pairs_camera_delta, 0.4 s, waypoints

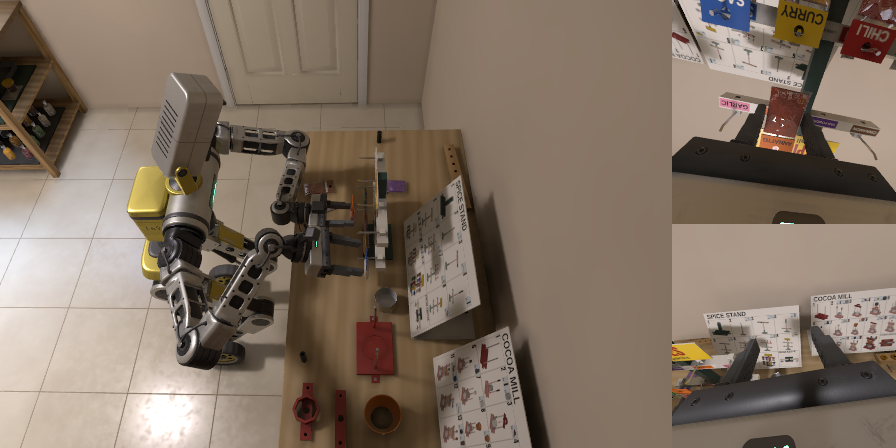R 48 79 1113, 94 17 28, 5 77 -63, 72. L 44 -27 1412, 100 3 -6, 6 -85 52, 49. Base. Camera 1402, -4 -54 -84

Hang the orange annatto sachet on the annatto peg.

R: position x=+0 y=+0 z=+0 | L: position x=+2 y=+1 z=+0 rotation rx=-1.7 ry=+0.3 rz=-0.4 grip=-2 | base forward=+0 left=+0 turn_left=+0.0
